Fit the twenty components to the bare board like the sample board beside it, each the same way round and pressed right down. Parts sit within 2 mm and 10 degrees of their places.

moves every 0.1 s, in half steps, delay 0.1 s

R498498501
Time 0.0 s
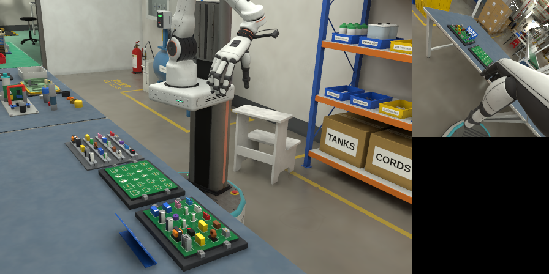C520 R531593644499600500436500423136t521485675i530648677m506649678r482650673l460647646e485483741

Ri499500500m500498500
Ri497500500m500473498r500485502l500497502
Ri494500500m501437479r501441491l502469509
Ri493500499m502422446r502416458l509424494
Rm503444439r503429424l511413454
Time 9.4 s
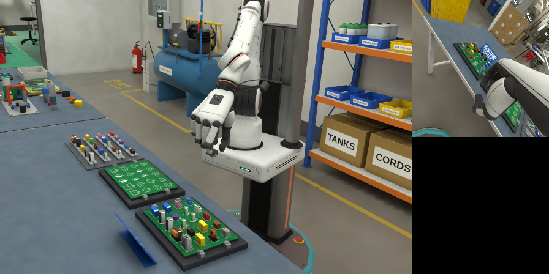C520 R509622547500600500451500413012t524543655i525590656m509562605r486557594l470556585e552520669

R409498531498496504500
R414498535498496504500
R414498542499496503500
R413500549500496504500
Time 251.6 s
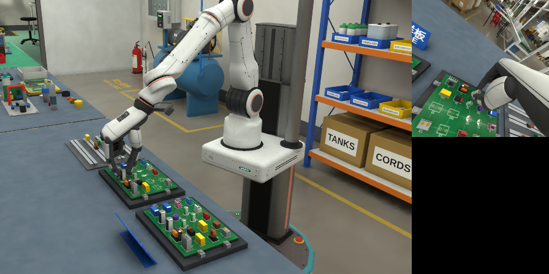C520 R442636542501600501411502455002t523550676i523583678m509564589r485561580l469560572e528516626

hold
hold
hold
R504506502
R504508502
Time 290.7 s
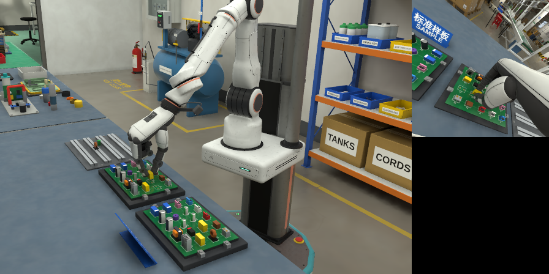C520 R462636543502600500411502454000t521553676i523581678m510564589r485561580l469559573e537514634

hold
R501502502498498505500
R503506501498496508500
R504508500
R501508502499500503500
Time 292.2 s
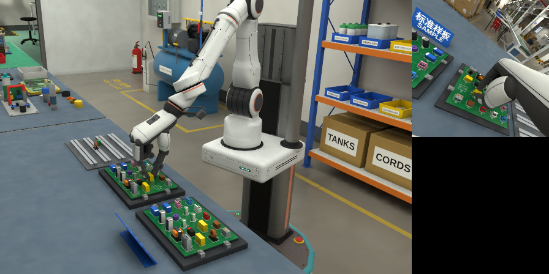C520 R463638543497600499412497452000t521554676i523581678m510564589r485561580l469559573e537514634

hold
R501510502
R502508499
hold
R501508502
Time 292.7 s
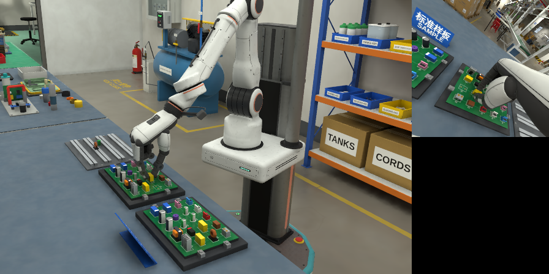C520 R463638542497600499412497452000t521554676i523581678m510564589r485561580l469559573e537514634

R498506505
R497508506
R497508506
hold
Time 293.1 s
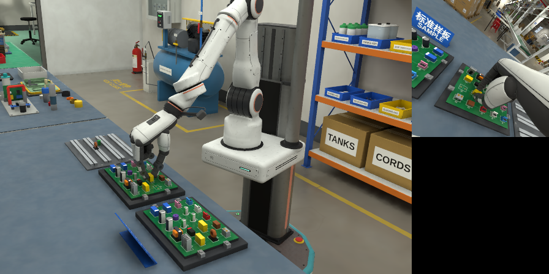C520 R463638543497600499412497452000t521554676i523581678m510564589r485561580l469559573e537514634

R500508504
R502510503
hold
hold
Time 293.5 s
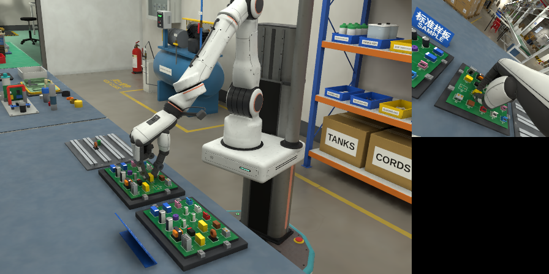C520 R463638543497600499412497452000t521554676i523581678m510564589r485561580l469559573e537514634

hold
R500516504t504528489i506470487m500499501
R500520504t505537484i507462481
R501522506t505537483i508461480m500500501
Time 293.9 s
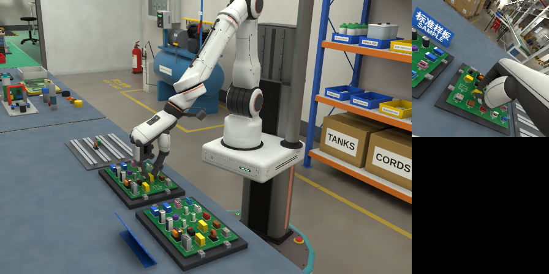C520 R463639543497600498412497452000t521554676i523580678m510563589r485561580l469559573e537514634

R501524506t505538483i508462481
R501522506m500501499
R499524507
hold
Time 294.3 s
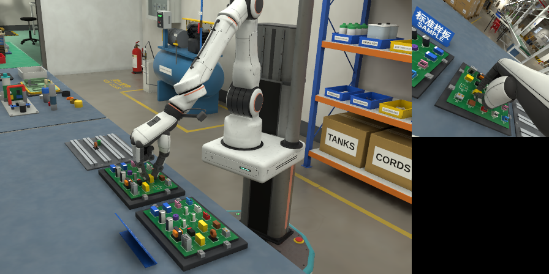C520 R463639543497600498412496452000t521554676i523580678m510564589r485561580l469559573e537514634

hold
R499512503t504529488i506470487
R500500500t501510497i502490497
R500498500t500499500i500501500
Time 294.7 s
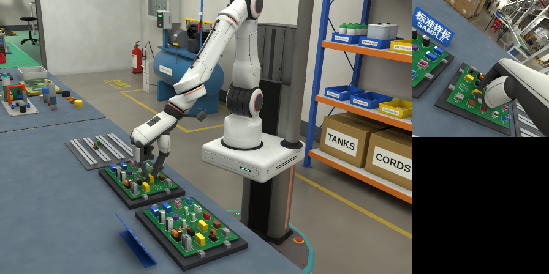C520 R463639543497600499412497452000t521554676i523581678m510564589r485561580l469559573e537514634

R498498501t500499500i500501500
R498494501t500499500i500501500
R498486501t500499500i499502500
R499470503t500494500i499505500m500499502r500499502l500499502
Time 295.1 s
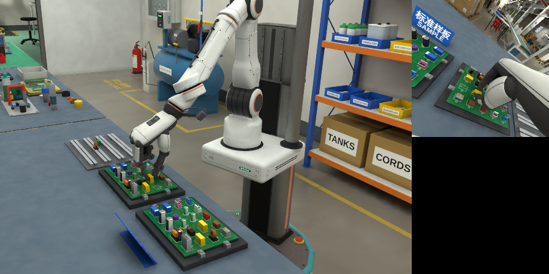C520 R463638543498600499412498452002t521551676i523583678m510564589r485561580l469559573e537514634

R498458504t501487500i499512500m500496506r500500505l500500504
R488466516t500483500i499515500m500496508r500498505l500499505
R476478530t500488500m499499510r500497509l502496505
R459490549501500497500m499500506l501497505
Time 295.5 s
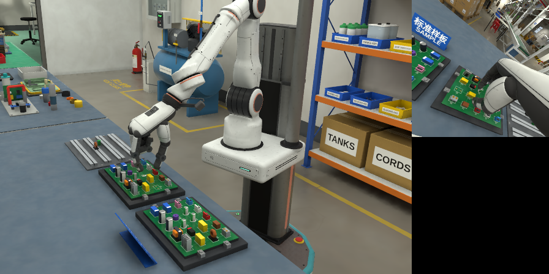C520 R460631546498600499412498452022t521535676i521598678m510560597r486559586l469557578e540514639

R444496567m499499505r500501505l500500504
R433500580m500500503r500500503l500501504
R430500583500500500500m500500503r500500503
R430498583m500501503r500499502l501499503
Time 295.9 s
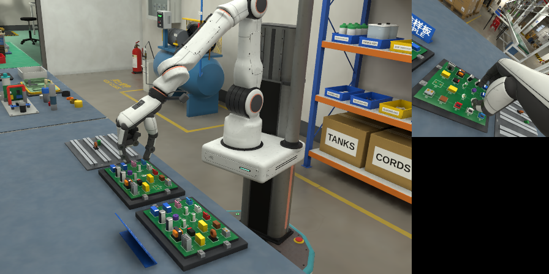C520 R447631561500600499412499452025t521534676i521600678m509560602r486558592l469556583e541514641

R428498584502500499500r500499502l501499501
R428498584m500501502l501499501
R428500584m500501502
R428500584
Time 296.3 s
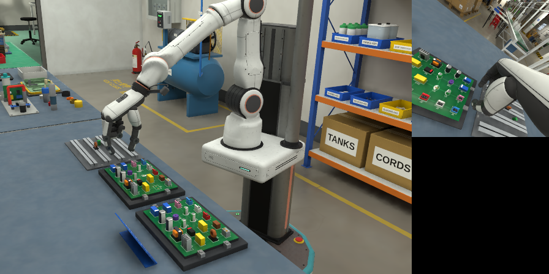C520 R431630579501600499412500452025t521534676i521600678m509561605r486557594l470555585e538514639

R431500585503500501500m500501501
R429500586
R430500583503500501500
R433502580
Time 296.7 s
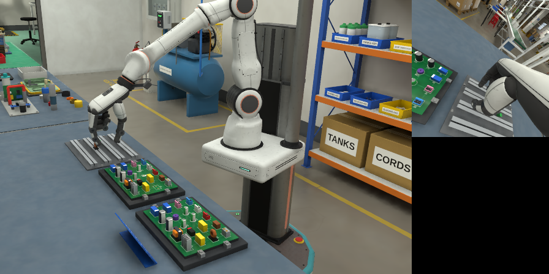C520 R416631597502600499412501452026t521534676i521600678m509562605r486557594l470555585e529515638

R439502574502500499500
R453508559
R465510543
R481512523
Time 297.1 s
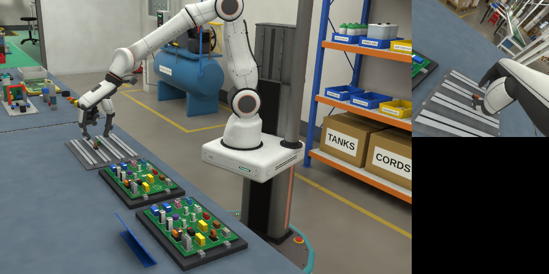C520 R404632610503600499412502452026t521534676i521600678m509562605r486557594l470555585e519517639

R493508508
R499506503
hold
hold
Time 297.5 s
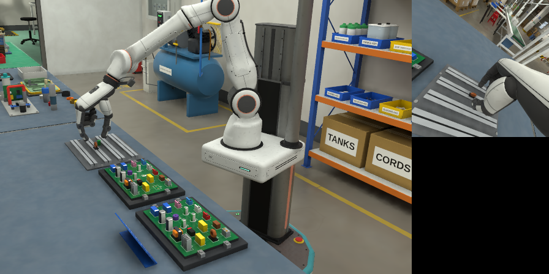C520 R403634611502600499412502452026t521534676i521600678m509562605r486557594l470555585e518517639

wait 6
R502498499
hold
hold
R503500501
hold
R502502499t500502501i500497500
R500514500t500504501i500495500
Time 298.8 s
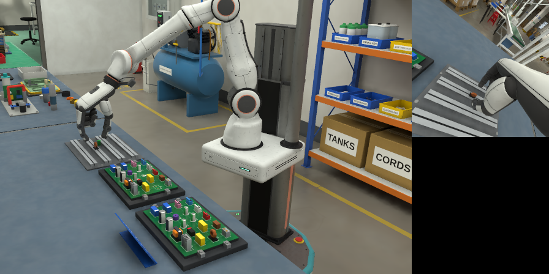C520 R404634611502600500412502452026t521534676i521600678m509562605r486557594l470555585e518517639

R500528500t500504500i500494500
R502532499t500506500i500494500
R502526499t500506500i500494500
R503516501i500494500
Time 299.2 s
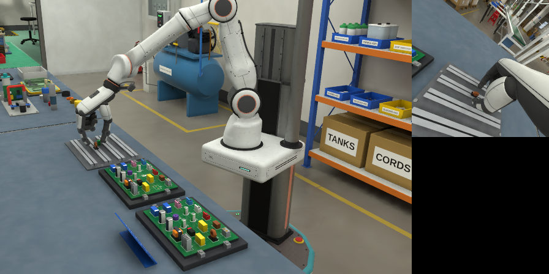C520 R403639611503600500412502452017t521539677i522593678m509562606r486557594l470555585e515518638

Rt500505500i500494500
Rt500505500i500494500
R500498500t500505500i501494500
Rt500505500i501494500
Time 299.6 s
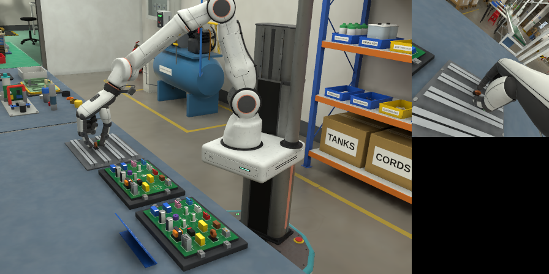C520 R404641611502600500412502452007t521546677i522586679m509562606r486557594l470555585e514518638

Rt500506500i501494500
Rt500506500i501494500
Rt500506500i501494500
Rt500501499i500496499
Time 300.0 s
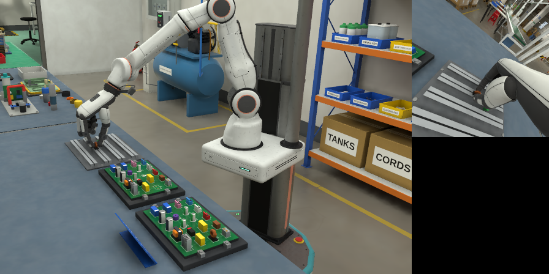C520 R403641611502600500412502452000t522552677i523579679m509562606r486557594l470555585e514518638

Rt501508497i501491497m500500498r500500498l500500499
Rt501517494i502484493m500499495r500500496l501500496
Rt502524491i504478491r500500496
R500496500i504479491m500500495r500500496l501501496
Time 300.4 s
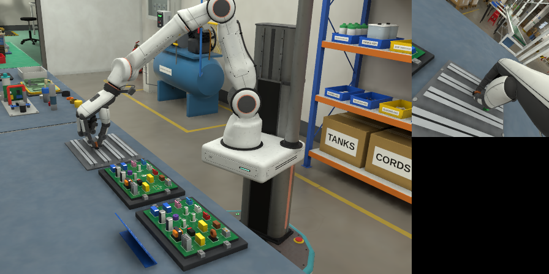C520 R403641611502600500412502452000t521553677i523577678m509561602r486557591l470555582e514518638

R502490499m500500495r500500496l501501496
R504480495i504478491r500500496
R512464489m500500496r500501496l501501497
R523456475m500500496r500501496l500501497
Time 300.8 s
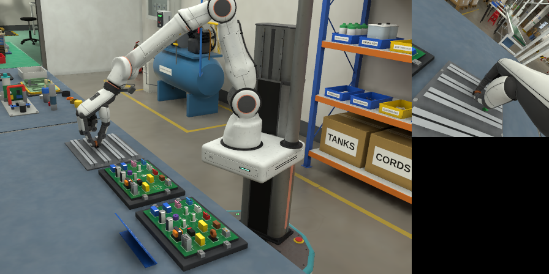C520 R404638610502600500412502452000t522554676i524577678m509561597r486557587l470556578e517517638

R537462456
R551474439t502521493m500500496r500501496l500501497
R562488428
R566496421t503521493m500501497r499501497l500501498
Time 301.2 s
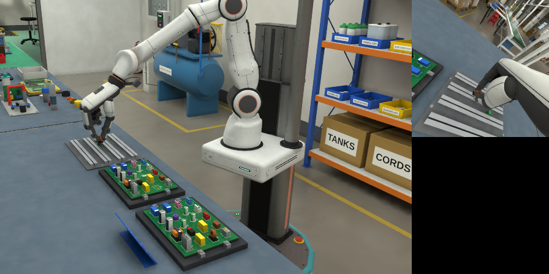C520 R412631600502600500412501452000t521554676i525577678m509561592r486558582l470558574e528515637

R568500418
R566500419m500502498r499502499l500501499
R568498418499502498500
R568498418
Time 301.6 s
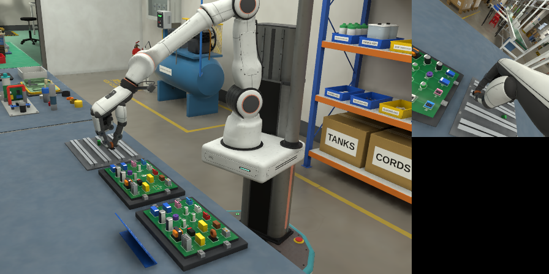C520 R427631582501600501412502452000t522554676i525577678m509563589r486559580l469559573e536514638

R568498418r500502499
R570500417
R568500418
R569500419499502498500
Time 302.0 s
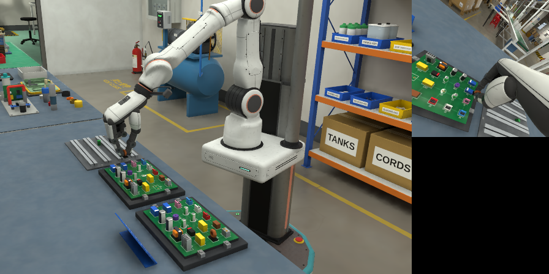C520 R442631565501600501412501453000t522554676i525577678m509564589r486561580l469559572e539514639

R567500420
R568500418496502498500
R566500419
R563502425t504521492
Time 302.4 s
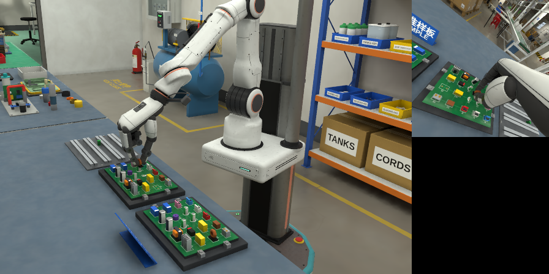C520 R457631547501600501411501454000t522554676i525577678m509564589r486561580l469559572e538514637

R556506433
R544512448
R527514466499500498500
R514516485
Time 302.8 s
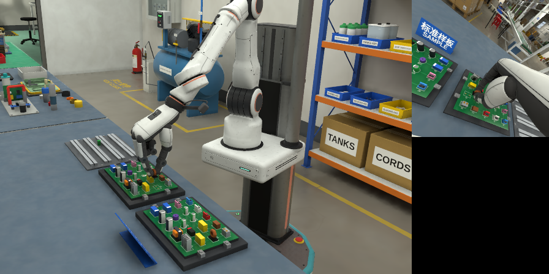C520 R468633533501600501411501454000t522554676i525577678m509564589r486561580l469559572e536515631

R504514495
R502510499
R499504503
R499500503
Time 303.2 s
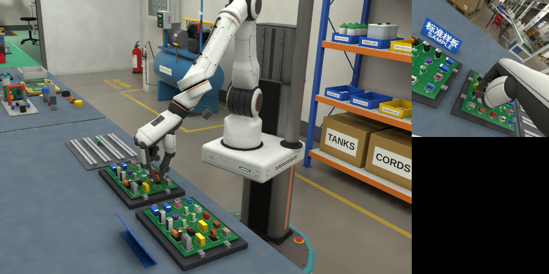C520 R469635532502600501411502454000t522554676i525577678m509564589r486561580l469559572e535515629

hold
hold
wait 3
Rt505521493
hold
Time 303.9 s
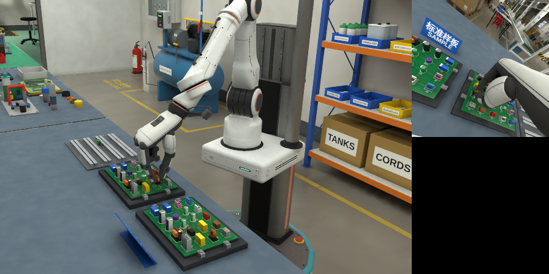C520 R469636532502600500411502454000t522554676i525577678m509564589r486561580l469559572e535515629

hold
R499500503
hold
hold
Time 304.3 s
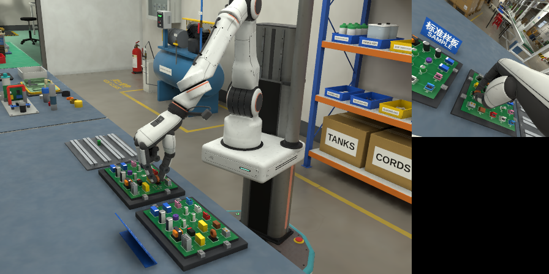C520 R469636532502600500411502454000t523554676i525577678m509564589r486561580l469559572e535515629

hold
R500504504498506504500
R502508503494510506500
R502508503496508505500
R501506502
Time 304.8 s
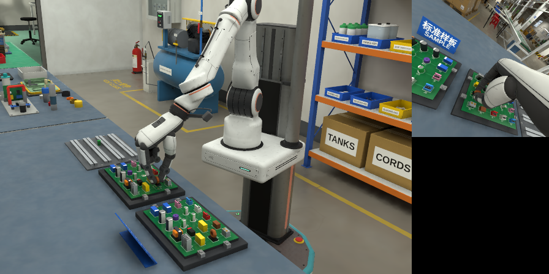C520 R469637533499600498409498458000t523554676i525577678m509564589r486561580l469559572e535515629

hold
R501502502
hold
hold
hold
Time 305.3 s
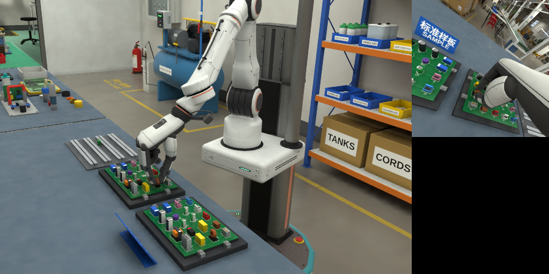C520 R469638533498600498409498459000t523554676i525577678m509564589r486561580l469559572e535515629

R499504503
R500506504
R500510504
R500510504
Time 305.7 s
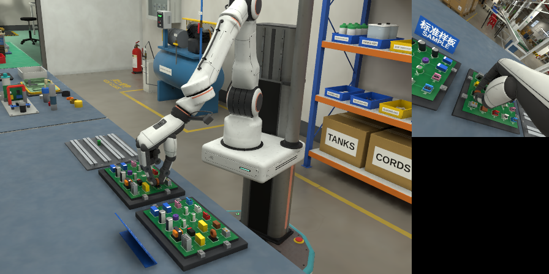C520 R469638533498600498409498459000t523554676i525577678m509564589r486561580l469559572e535515629

R500508504500500500500
hold
hold
R500508504
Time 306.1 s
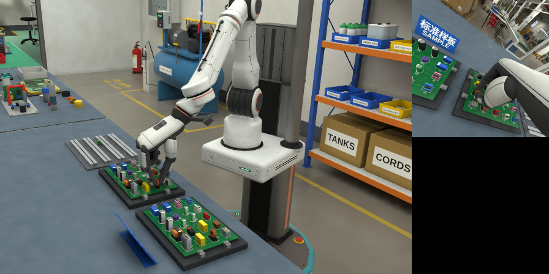C520 R469639533498600497409497459000t523554676i525577678m509564589r486561580l469559572e535515629

R500512504
R500514504
R500516504t506521493
hold
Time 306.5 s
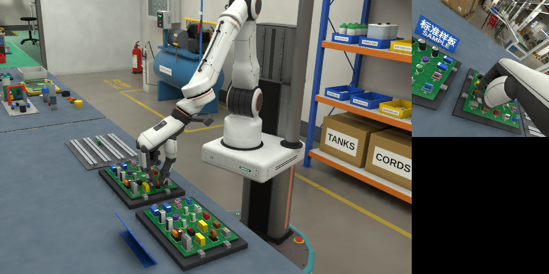C520 R469639533498600497409497459000t523554676i525577678m509564589r486561580l469559572e535515628

Rt501522492
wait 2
R500506504t501511497i501489496
R499498503t501500500i500499500
R498498501t500499500i500501500
R498498501t500498500i500501500
